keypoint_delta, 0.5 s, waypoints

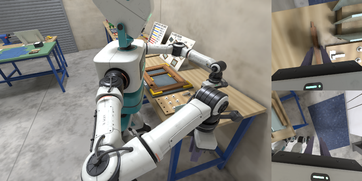R 176 495 270, 0 100 0, -17 0 -98, 24. L 438 629 696, 0 100 0, -96 0 -28, 32. Base. Camera 629, -4 58 81, 100 7 0

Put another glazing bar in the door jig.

R500500500 L500500500530499510469499492
